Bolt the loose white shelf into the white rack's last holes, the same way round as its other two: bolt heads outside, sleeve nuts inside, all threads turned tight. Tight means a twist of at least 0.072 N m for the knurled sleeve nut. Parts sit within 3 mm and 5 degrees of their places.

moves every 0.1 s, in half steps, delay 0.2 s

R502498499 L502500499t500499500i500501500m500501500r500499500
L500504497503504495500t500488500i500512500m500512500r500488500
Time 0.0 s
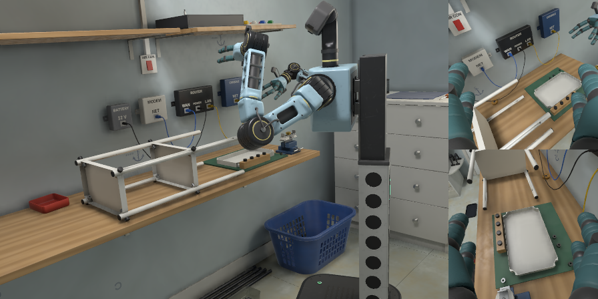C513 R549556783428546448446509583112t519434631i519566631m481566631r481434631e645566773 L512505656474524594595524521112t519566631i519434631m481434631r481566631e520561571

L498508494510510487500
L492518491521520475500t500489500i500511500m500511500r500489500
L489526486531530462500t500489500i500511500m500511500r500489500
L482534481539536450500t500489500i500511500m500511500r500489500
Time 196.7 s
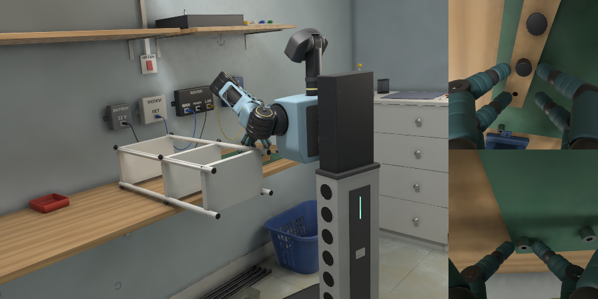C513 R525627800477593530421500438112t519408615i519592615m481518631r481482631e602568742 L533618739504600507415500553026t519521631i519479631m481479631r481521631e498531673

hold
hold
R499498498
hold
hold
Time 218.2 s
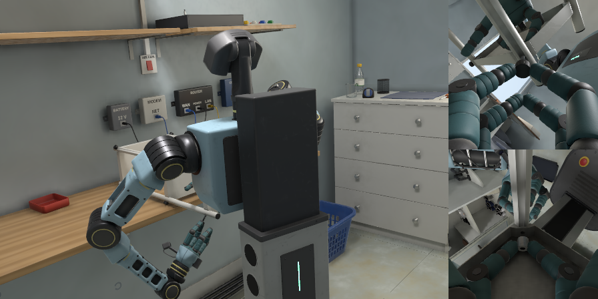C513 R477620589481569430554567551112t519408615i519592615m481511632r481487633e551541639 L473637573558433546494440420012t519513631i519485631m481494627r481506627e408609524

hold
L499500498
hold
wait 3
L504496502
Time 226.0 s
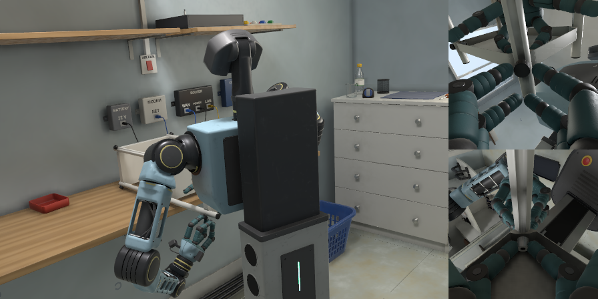C513 R476622587481568429554568551112t519408615i519592615m481512632r481487632e549543640 L475632574555430546462430439024t519520631i519479631m481487629r481513629e436622491

L502498499497506497500m500494502
L499494496479536478500
L495488494457570457500r500502500
L491486495439596439500
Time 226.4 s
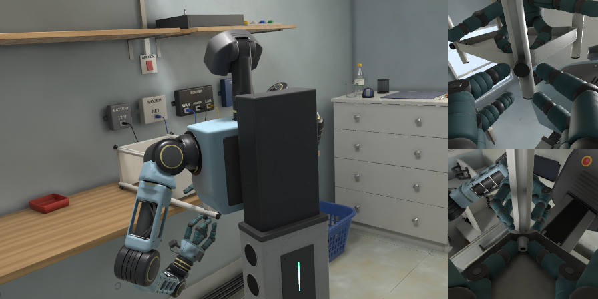C513 R476622587481568429554568551112t519408615i519592615m481512632r481487632e549543640 L475632574555430546458430442025t519521631i519479631m481481631r481519631e436622491

R500500500 L486484496429608429500m500499500r500501500
R498500501 L483486498424610423500
L483488501421612423500e455488527
L481490505421612423500e458488527
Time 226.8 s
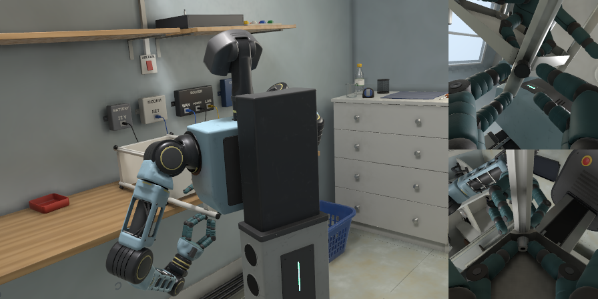C513 R475622588481568429554568551112t519408615i519592615m481512632r481487632e549543640 L473630574553426542419441499025t519521631i519479631m481480631r481520631e429620495

R500500500 L482494510421612423500e459488529
L483496511421612423500e463488528
L486500514421610423500e466488528
L488502517421610423500
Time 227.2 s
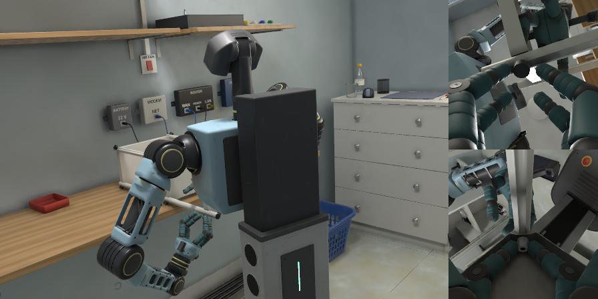C513 R475622588481568429554568551112t519408615i519592615m481512632r481487632e549544640 L470628575547424545429497570025t519521631i519479631m481479631r481520631e423619499

L491506518420612421500
L495508519420612421500
L498512517420612421500
L503512516421612423500
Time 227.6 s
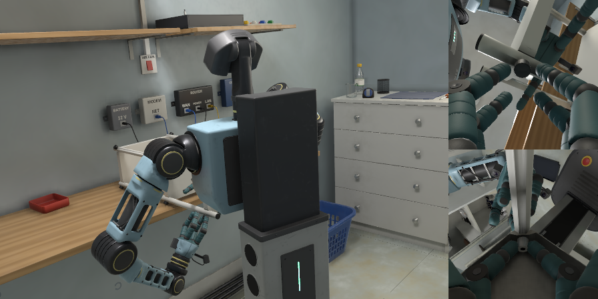C513 R475622588481568429554568551112t519408615i519592615m481512632r481487632e549544640 L469629578544425550479546587025t519521631i519479631m481479631r481520631e418617503

L507514515421612423500
L510514512421612423500
L515516509420610421500
L517514504420610421500e477486535
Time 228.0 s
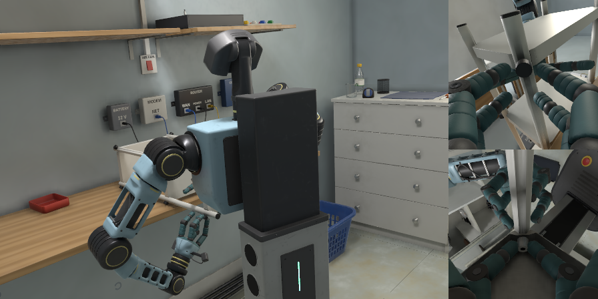C513 R475622588481568429554568551112t519408615i519592615m481512632r481487632e549544640 L470632581546430555556571544025t519521631i519479631m481479631r481520631e415615507

L518514500420610421500
L519510498421612423500
L521510494421612423500
L520506489421612423500
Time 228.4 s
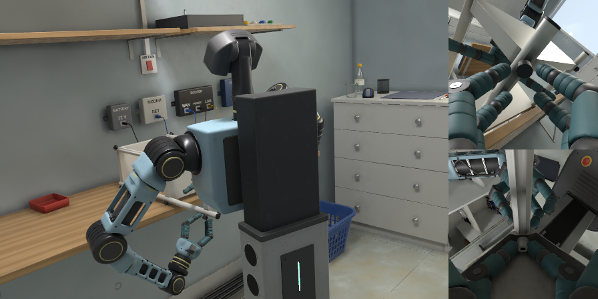C513 R475622588481568429554568551112t519408615i519592615m481512632r481487632e549544640 L472634581550434556586543473025t519521631i519479631m481479631r481520631e412613512

L520502486420612421500
L517498483420612421500
L513496481420612421500e487486541
L509492480423612421500e489486543
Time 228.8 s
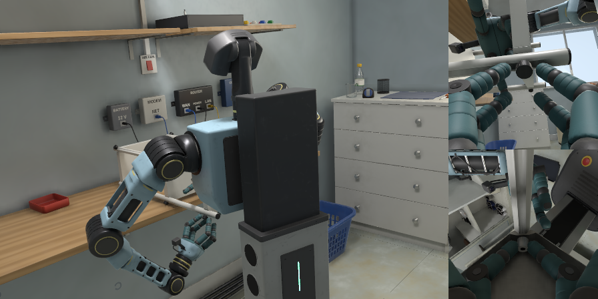C513 R475622588481568429554568551112t519408615i519592615m481512632r481487632e549544640 L475635579555435553565494425025t519521631i519479631m481479631r481520631e409611517

L506490479421612423500e490486544
L503486482421612423500
L503484485424606426500
L501486489444578445500
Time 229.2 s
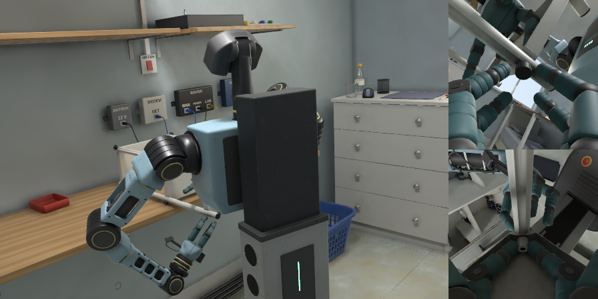C513 R475622588481568429554568551112t519408615i519592615m481512632r481487632e549544640 L476633576558433547502444417025t519521631i519479631m481479631r481520631e408609524

L502492493468546467500
L500496497
L502498499
hold
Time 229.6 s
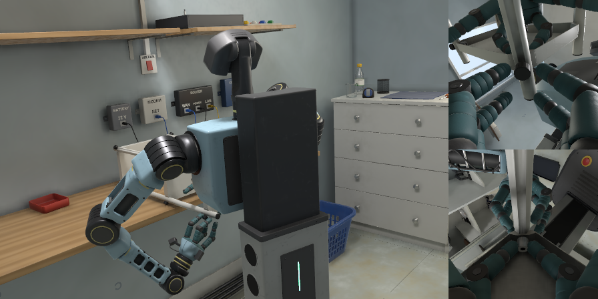C513 R475622588481568429554568551112t519408615i519592615m481512632r481487632e549544640 L476632575557430544461430439025t519521631i519479631m481479631r481520631e407608527

hold
L502500499t500495500i500505500m500505500r500496500
L502500499500502500500
Lt500495500i500505500m500505500r500496500
L502502499504496505500t500494500i500505500m500505500r500496500
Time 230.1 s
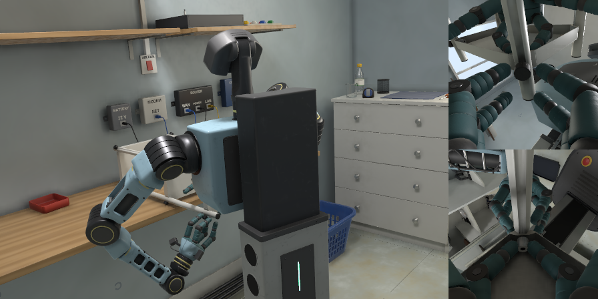C513 R475622588481568429554568551112t519408615i519592615m481512632r481487632e549544640 L476632575557430544461430440021t519518631i519481631m481481631r481519631e407608527

L503504503523468525500i500505500m500505500r500496500
L504510507546434547500t500499500i500500499r500496500
L503512513566408565500t500495498i500507497m500505498r500496498
L501512517575396573500t500490495i500515493m500512494r500489495
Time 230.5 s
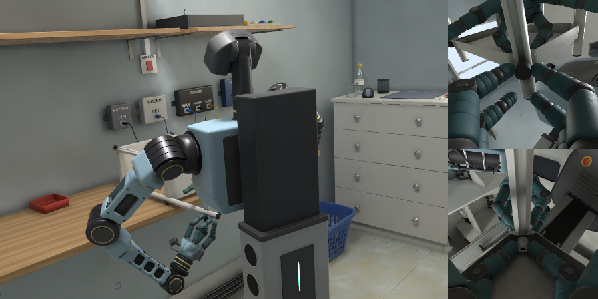C513 R475622588481568429554568551112t519408615i519592615m481512632r481487632e549544640 L476632575558431544469432434014t519515632i519484632m481487631r481514631e407608525

L495510519579390577500t500484493i500523490m500519490r500482491e507512468
L492508519579388577500t500484493i500523490r500483492
L490506519580388579500
L486502517579388577500i500522490
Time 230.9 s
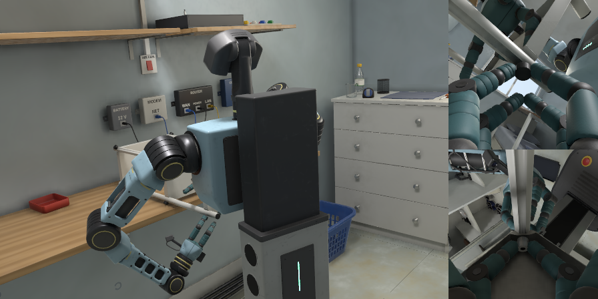C513 R475622588481568429554568551112t519408615i519592615m481512632r481487632e549544640 L476634578558434549533464413011t519513631i519486631m481495627r481507628e408610520

L484498515580388579500
L482496512580388579500
L482492510580388579500
L481490505579388577500
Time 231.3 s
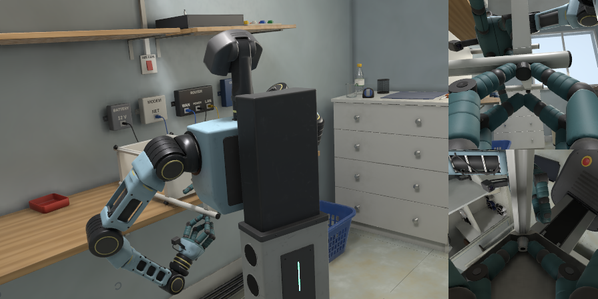C513 R475622588481568429554568551112t519408615i519592615m481512632r481487632e549544640 L474634581553435554584528453011t519514631i519486631m481495627r481506628e411612514

L480486501579388577500e516510472
L482486497579388577500
L486484493579388577500
L488484489580388579500
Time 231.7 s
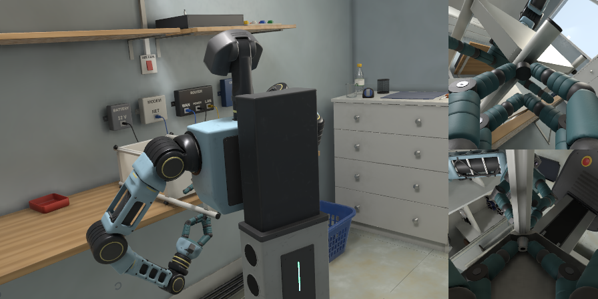C513 R475623588481568429554568551112t519408615i519592615m481512632r481487632e549544640 L470632581547431555570567523011t519513631i519486631m481495627r481506628e413614509

L493484485580388579500
L498484481580388579500
L501486479580388579500
L505488478582388578500e524510475
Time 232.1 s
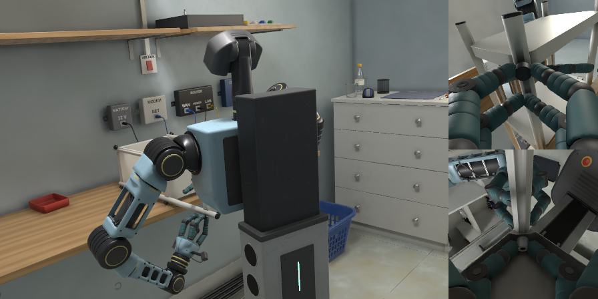C513 R475623588481568429554568551112t519408615i519592615m481512632r481487632e549544640 L469630580545427552519565574011t519513631i519486631m481495627r481506628e417616505

L509492477582388578500
L513494479581388576500
L518498480579388577500
L520500484579388577500
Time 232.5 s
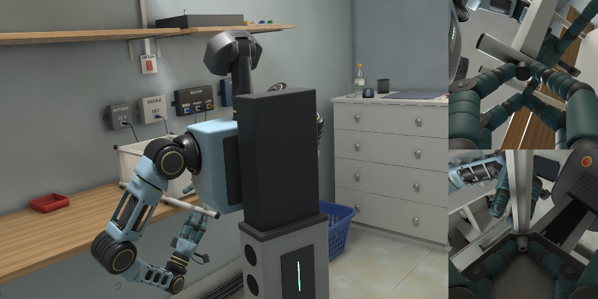C513 R475623588481568429554568551112t519408615i519592615m481512632r481487632e549544640 L469628577546424547450522584011t519513631i519486631m481495627r481506628e421618501

L523504487580388579500
L522506489580390579500e535512479
L523510494580390579500e536512481
L522512498580390579500e539512481
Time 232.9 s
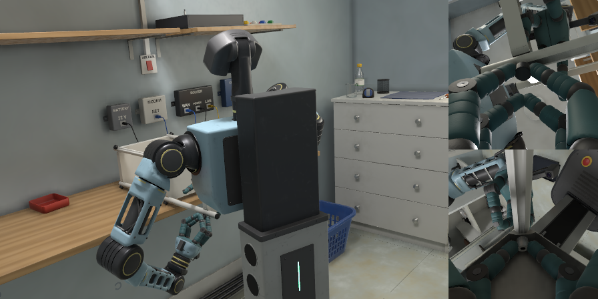C513 R475623588481568429554568551112t519408615i519592615m481512632r481487632e549544640 L472629574551425542414458530011t519513631i519486631m481495627r481506628e426620496

L520516502580388579500t499485493i501523489e544512482
L517516504576394574500
L511512504556422555500
L507506502534454532500
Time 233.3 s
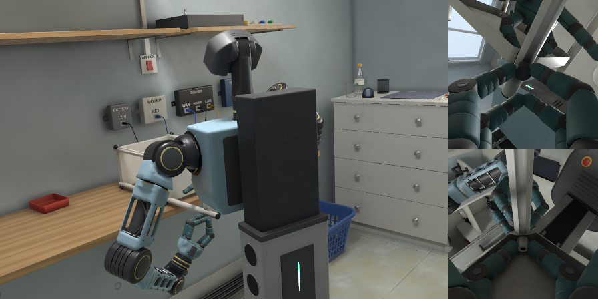C513 R475622588481568429554568551112t519408615i519592615m481512632r481487632e549544640 L475630574556428542436431467011t519513631i519486631m481495627r481506628e433621493

L503504500514480514500
hold
hold
hold
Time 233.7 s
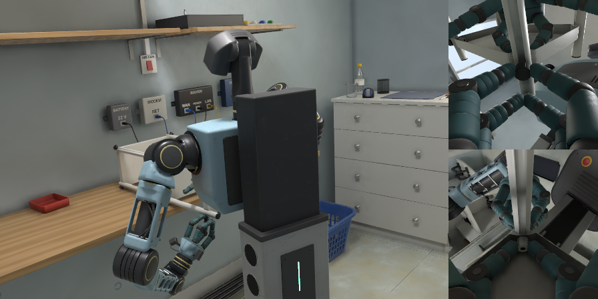C513 R475623588481568429554568551112t519408615i519592615m481512632r481487632e549544640 L476632575557431544462430439011t519513631i519486631m481495627r481506628e435622492

Lt500489495i501518492m500509495r500490495
Lt500496499i500506498m500503499r500497499
Lt500501500i500499500m500499500r500501500
Lt500503500i500497500m500497500r500503500
Lt500505500i500495500m500495500r500505500
Lt500506500i500494500m500490502r500509502
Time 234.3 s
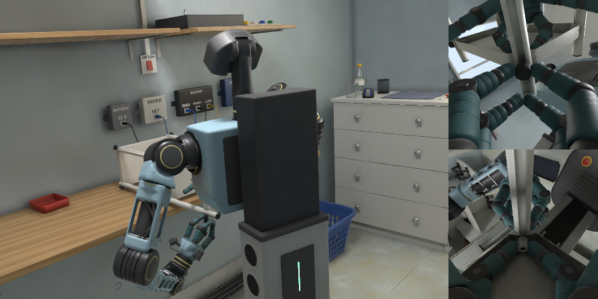C513 R475623588481568429554568551112t519408615i519592615m481512632r481487632e549544640 L476632575557431544462430439014t519515631i519484631m481494628r481508628e435622492

Li500496500m500489503r500509503
Lt500502500m500491502r500508502
L502498499497506497500m500494502
L498496494477532478500m500496501r500504501
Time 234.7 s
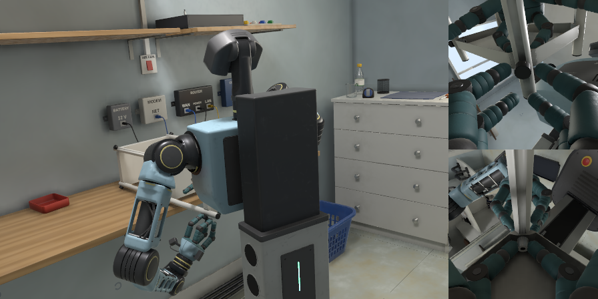C513 R475622588481568429554568551112t519408615i519592615m481512632r481487632e549544640 L476632575557431544462430439026t519521631i519479631m481483630r481517630e435622492

L492492491453566456500
L487488490434592435500
L484486493425604427500
L482486497422608424500
